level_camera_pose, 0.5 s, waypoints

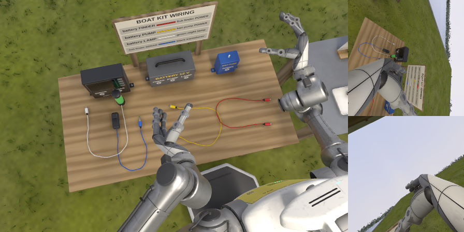R 324 727 476, -83 8 55, 48 -38 79, 104, tips 9 -10 133, 25 112 135, 7 113 135, -11 113 131. L -7 684 203, 18 5 98, 67 -74 -8, 104, tips 9 10 133, 25 -112 135, 6 -113 135, -11 -113 131. Base. Camera 1257, 0 97 26, 100 0 0
R581682369417508555548462579104t500500500i500500500m500500500r500500500 L498671301518505598567426492104t500500500i500500500m500500500r500500500 B500500500

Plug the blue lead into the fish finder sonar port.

L518669305521470593447417485104
